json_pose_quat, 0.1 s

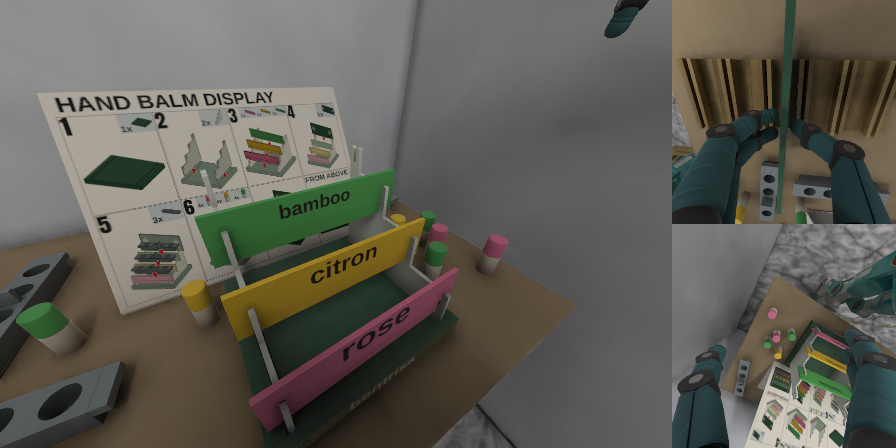R 268 -400 344, 1 1 -100, -54 84 0, 126, tips 0 -75 146, 12 74 147, -12 74 147. L 450 486 118, -7 1 -100, 100 -5 -7, 12, tips 0 15 145, 12 -14 147, -12 -14 147. Base. Head -30 33. Camera 185 -44 293, 72 -42 -55, -50 -87 0
{"right": {"position": [0.268, -0.400, 0.344], "rotation": [0.005, -0.284, 0.959, 0.001], "gripper": 0.126, "thumb": [0.000, -0.075, 0.146], "index": [0.012, 0.074, 0.147], "middle": [-0.012, 0.074, 0.147]}, "left": {"position": [0.450, 0.486, 0.118], "rotation": [0.028, -0.723, -0.690, 0.024], "gripper": 0.012, "thumb": [0.000, 0.015, 0.145], "index": [0.012, -0.014, 0.147], "middle": [-0.012, -0.014, 0.147]}, "base": [0.000, 0.000, 0.000], "head": [-0.522, 0.580]}

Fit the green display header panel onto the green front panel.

{"left": {"position": [0.450, 0.486, 0.114], "rotation": [0.028, -0.723, -0.690, 0.022], "gripper": 0.003, "thumb": [0.000, 0.010, 0.145], "index": [0.012, -0.009, 0.147], "middle": [-0.012, -0.009, 0.147]}}
